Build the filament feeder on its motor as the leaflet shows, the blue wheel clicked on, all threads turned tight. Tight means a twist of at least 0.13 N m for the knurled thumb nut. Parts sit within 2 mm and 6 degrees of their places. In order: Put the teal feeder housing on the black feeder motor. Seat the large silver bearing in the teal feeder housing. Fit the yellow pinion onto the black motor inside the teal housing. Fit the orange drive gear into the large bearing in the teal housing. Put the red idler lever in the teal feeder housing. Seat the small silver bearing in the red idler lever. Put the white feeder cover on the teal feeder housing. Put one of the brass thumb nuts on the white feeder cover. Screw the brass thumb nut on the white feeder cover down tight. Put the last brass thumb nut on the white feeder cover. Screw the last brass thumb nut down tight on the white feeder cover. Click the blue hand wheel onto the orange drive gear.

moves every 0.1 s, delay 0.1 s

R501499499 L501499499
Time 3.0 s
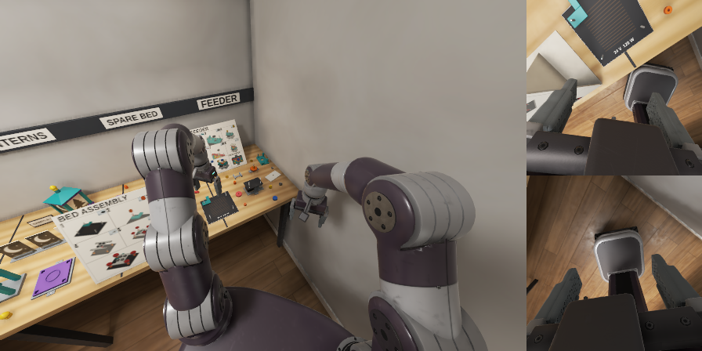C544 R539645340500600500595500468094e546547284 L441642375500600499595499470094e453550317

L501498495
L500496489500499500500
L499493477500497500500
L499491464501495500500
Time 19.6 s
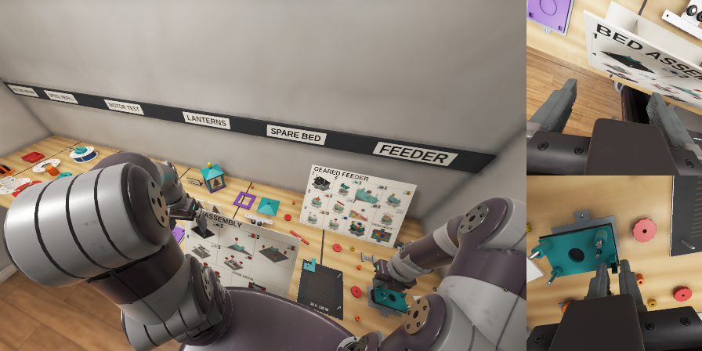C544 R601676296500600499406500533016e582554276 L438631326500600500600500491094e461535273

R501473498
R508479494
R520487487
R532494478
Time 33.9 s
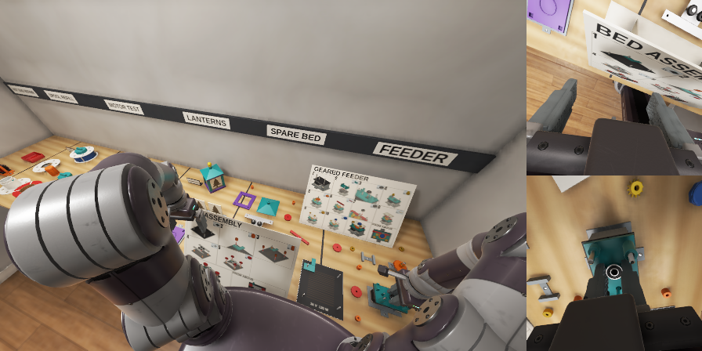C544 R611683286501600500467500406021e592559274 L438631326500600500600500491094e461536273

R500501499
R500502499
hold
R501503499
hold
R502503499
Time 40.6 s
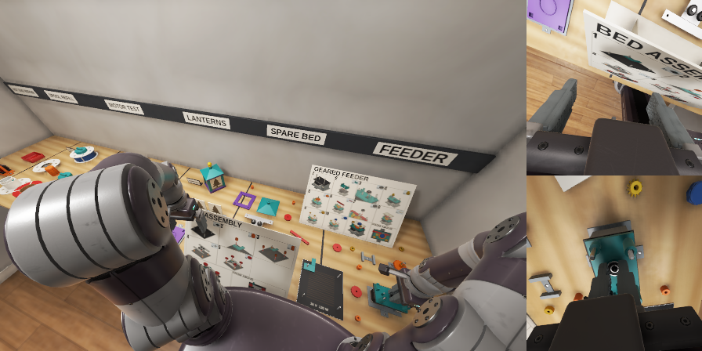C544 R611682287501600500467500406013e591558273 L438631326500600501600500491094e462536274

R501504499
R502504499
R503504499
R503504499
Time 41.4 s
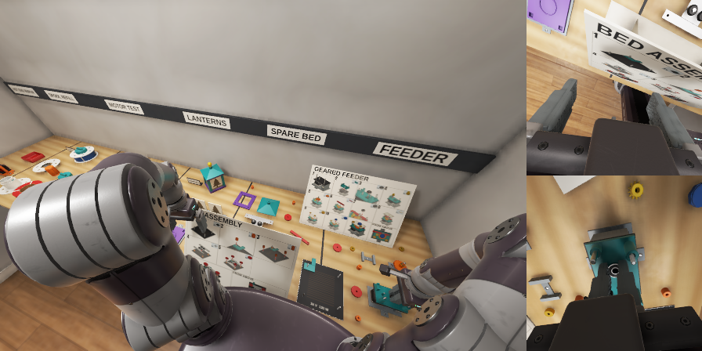C544 R612683287500600500467500406013e593559274 L438631326500600501600500491094e462536274

hold
hold
hold
R500507499
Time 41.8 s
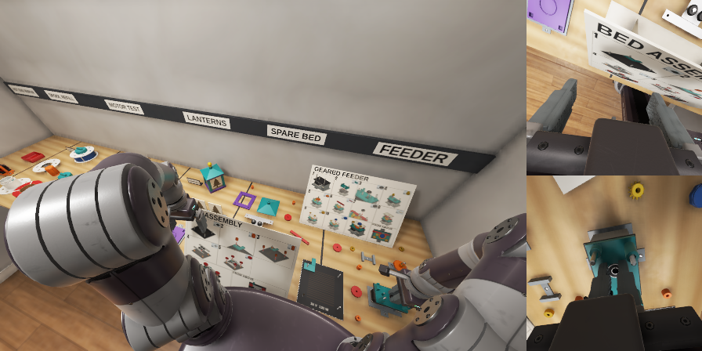C544 R612683287501600500467500406013e593559274 L438632326500600501600500491094e462536274

R499510499
hold
hold
hold
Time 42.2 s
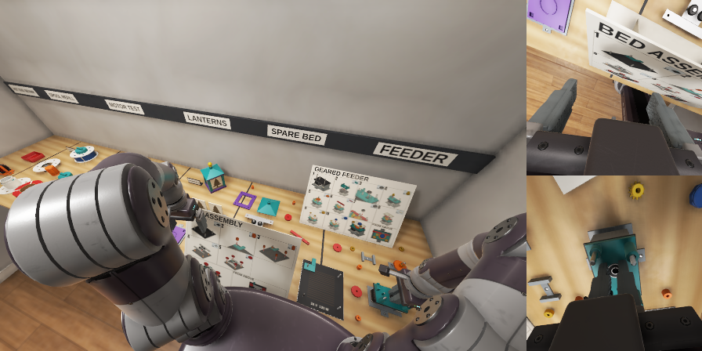C544 R612683287501600500467500406013e594560274 L438632326500600501600500491094e462536274

R499503499
R499496499
R499484499
R499473499
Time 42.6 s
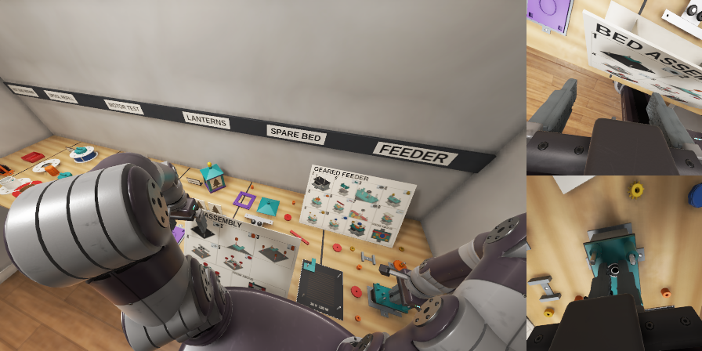C544 R611680286500600499467500406013e590557272 L437631326500600500600500491094e461536273

R499469499
R500470498500501500500
R503477494500506500500
R508486488500513500500
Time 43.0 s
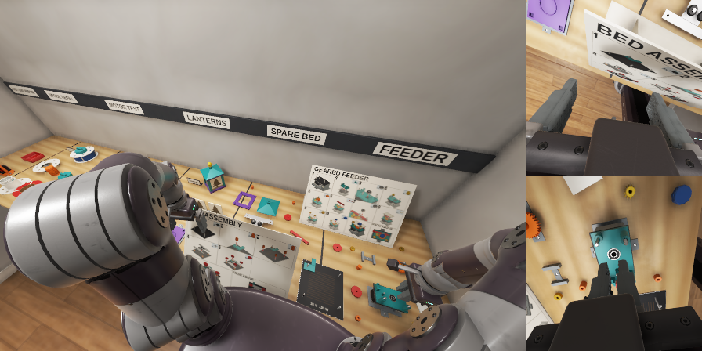C544 R612668285501600500463500407013e584549266 L438631326500600500600500491094e462536274

R514494478500522501500
R519499470500531501500
R521503468500536500500
R520508470499537499500
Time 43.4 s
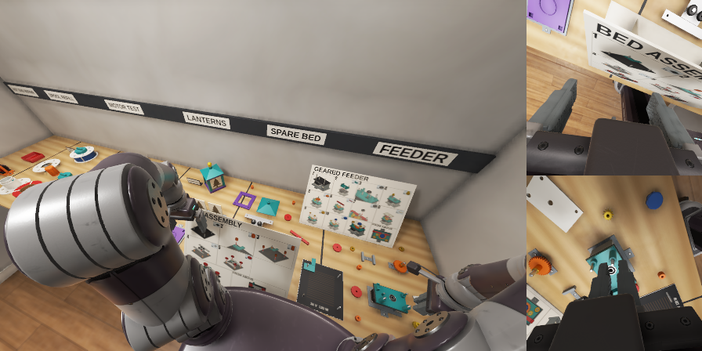C544 R619667274500600501427500431013e587549259 L438631326500600500600500491094e461536274

R517518477499537499500
R513527486500537500500
R511532493500535500500
R509533497500532499500
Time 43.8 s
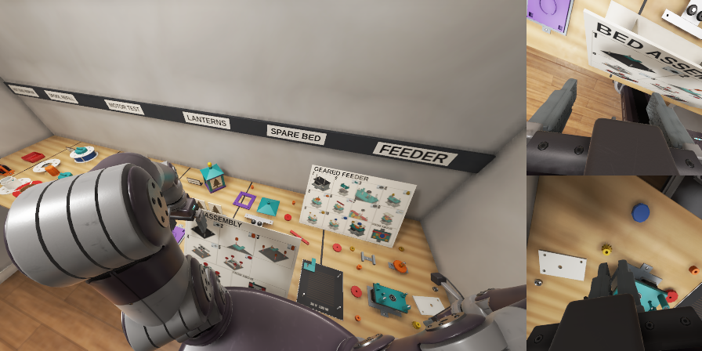C544 R626678267499600500402499480013e598556258 L438631326500600501600500491094e461536274

R506525499500524499500
R503515500500514499500
R501507500500507499500
hold
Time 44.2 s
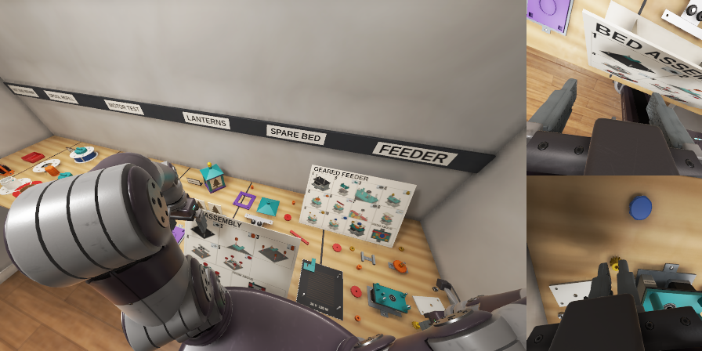C544 R627686266500600500400500506013e603563259 L438631326500600501600500491094e461536274

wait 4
R499499500
hold
hold
R500503501500500500512
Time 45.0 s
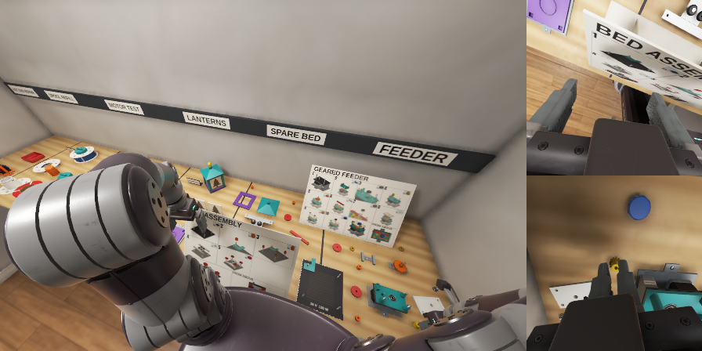C544 R627686266500600500400500506013e603562259 L438631326500600501600500491094e461536274

R500508502
R499512502
R499514502
R500512501
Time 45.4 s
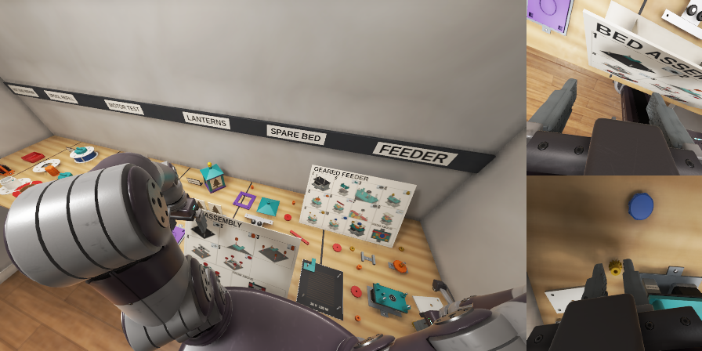C544 R627691267500600500400500506025e606567261 L438631326500600501600500491094e461536274

R500508500
R499504500499500500500
hold
hold
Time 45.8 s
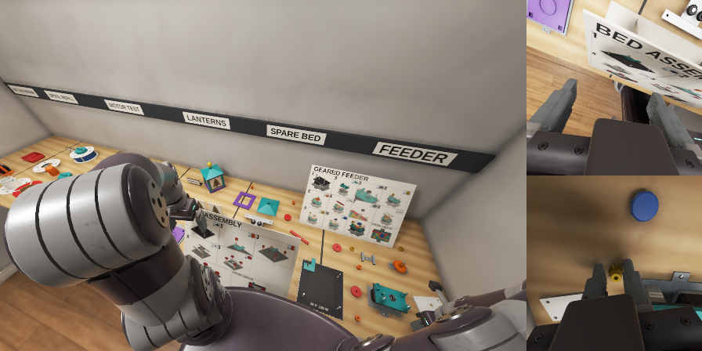C544 R627693267500600499400500506025e608569262 L438631326500600501600500491094e461536274

hold
R500499500500500500475
hold
hold
hold
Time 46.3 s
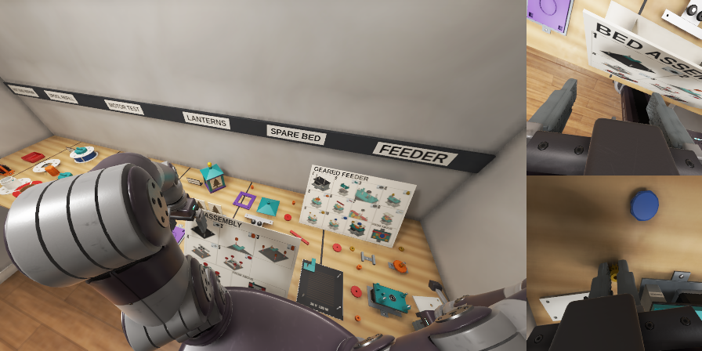C544 R627693267500600499400500506012e608569262 L438631326500600501600500491094e461536274

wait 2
R499492499
R499484499500499500500
R500476501500494500500
R502470503500488500500
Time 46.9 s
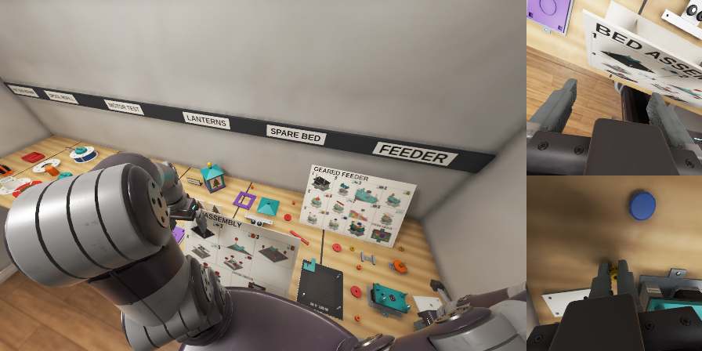C544 R627689267500600499400500504012e604564261 L438631326500600501600500491094e461536274

R504464505500479500500
R505460507500470500500
R503460509500465501500
R498463511500463501500
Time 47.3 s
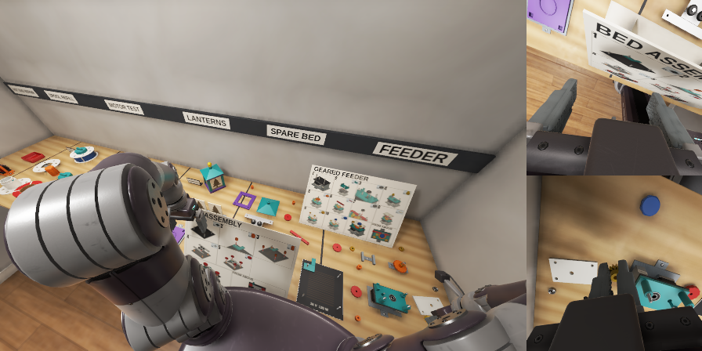C544 R629672270501600500405501467012e594553259 L438631326500600500600500491094e461536274

R488473515500463501500
R477483518500463501500
R469491521500463501500
R466496523500463501500
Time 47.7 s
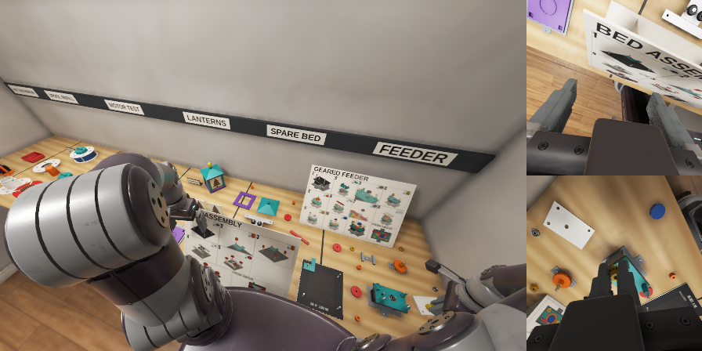C544 R623662277501600500438500421012e584547260 L438631326500600501600500491094e461536274

R465499523500463501500
R466500521500466501500
R474504516501474501500
R483509511501483501500
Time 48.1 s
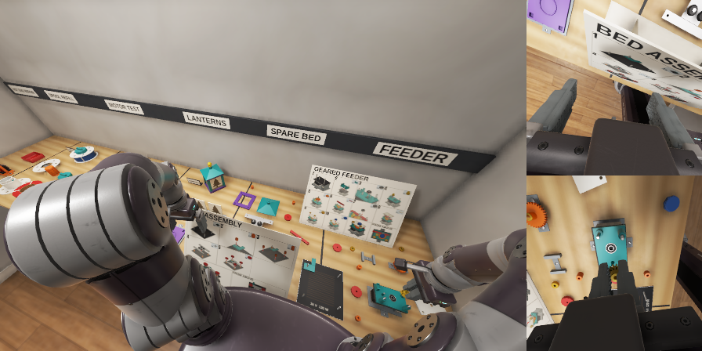C544 R609661287501600499486499401012e578546264 L438631326500600501600500491094e462536273

R491517506501491500500
R497522501
R500520500500500500500
R500515500
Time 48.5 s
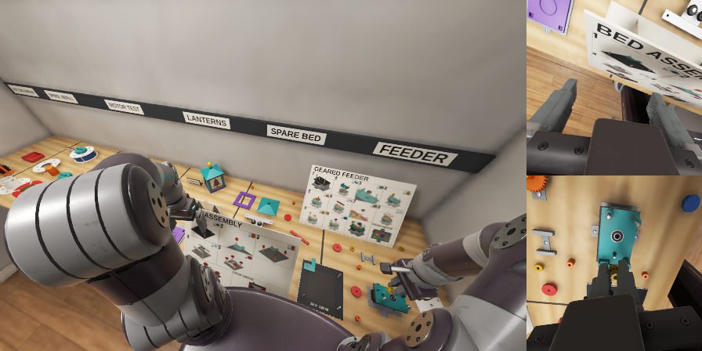C544 R605669289500600500498500400012e581550269 L438631326500600501600500491094e461536274

R500508500
R500503500
hold
hold
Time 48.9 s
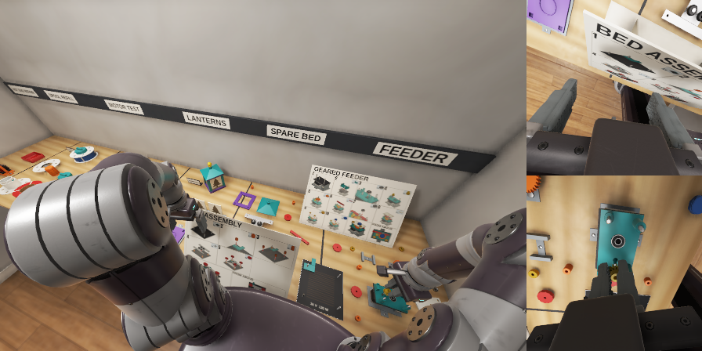C544 R605673289501600500498500400012e583552271 L438631326500600501600500491094e461536274

hold
R500502499
R500505499
R500507500
R500506500
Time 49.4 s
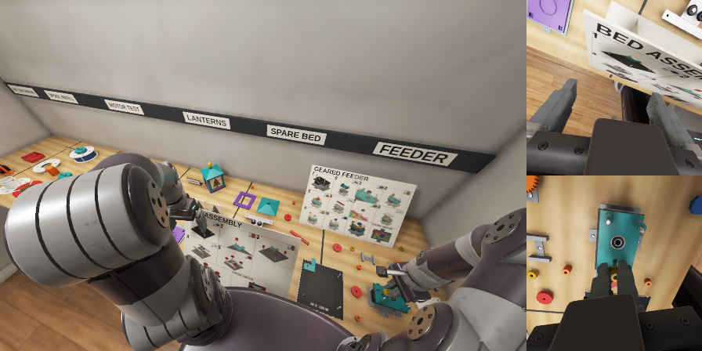C544 R606674289500600500498500400012e584553272 L438631326500600501600500491094e461536274

R499505499
R499503499
R500502500
hold
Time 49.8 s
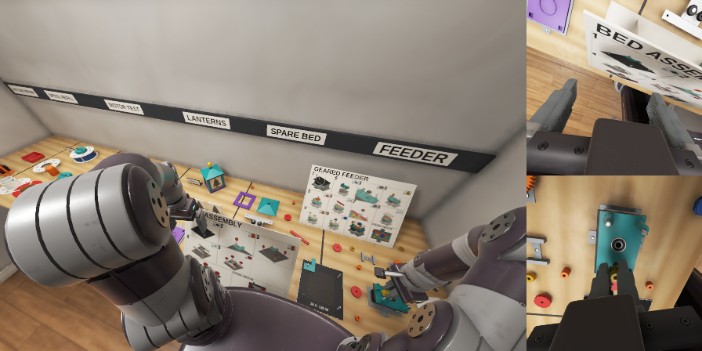C544 R605677289501600500498500400012e585554273 L438631326500600500600500491094e461536274

hold
hold
R499503499
R499506499
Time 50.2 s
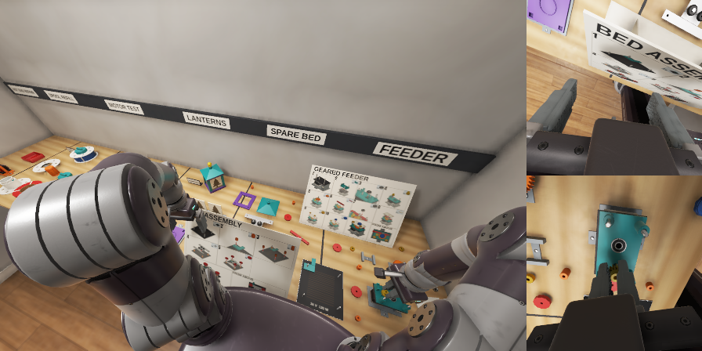C544 R605678289501600500498500400012e586555273 L438631326500600500600500491094e461536274

R500507499
R500506500
R500503500
hold
